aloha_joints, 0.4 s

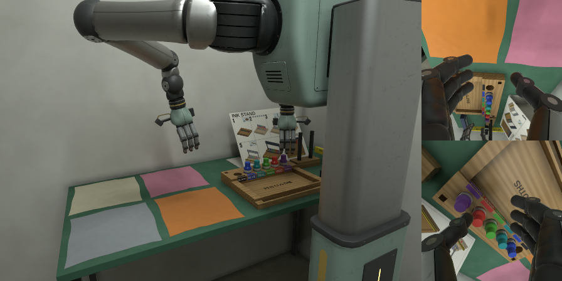R joints 86 47 -111 122 -70 -14 18, 391 -210 146, -2 1 -100, -82 58 2, 55, tips 0 -37 145, 23 35 146, 0 35 147, -23 35 147. L joints 102 54 -118 119 -62 2 -28, 445 225 214, 0 -17 -98, 100 -2 0, 54, tips 0 37 145, 23 -35 147, 0 -35 146, -23 -35 146. Torso joints 864. Base. Camera -478 554 490, 88 -41 -26, -43 -90 -3
[1.781, 0.941, -2.057, 2.074, -1.081, 0.040, -0.494, 0.43, 0.000, 0.037, 0.145, 0.023, -0.035, 0.147, 0.000, -0.035, 0.146, -0.023, -0.035, 0.146, 1.507, 0.814, -1.945, 2.124, -1.229, -0.237, 0.320, 0.43, 0.000, -0.037, 0.145, 0.023, 0.035, 0.146, 0.000, 0.035, 0.147, -0.023, 0.035, 0.147, 0.864, 0.000, 0.000, 0.000]

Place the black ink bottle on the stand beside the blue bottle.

[1.783, 0.941, -2.056, 2.075, -1.082, 0.041, -0.492, 0.42, 0.000, 0.037, 0.145, 0.023, -0.035, 0.146, 0.000, -0.035, 0.146, -0.023, -0.035, 0.146, 1.524, 1.022, -1.974, 2.183, -1.213, -0.259, 0.403, 0.43, 0.000, -0.037, 0.145, 0.023, 0.036, 0.146, 0.000, 0.035, 0.147, -0.023, 0.036, 0.147, 0.863, 0.000, 0.000, 0.000]
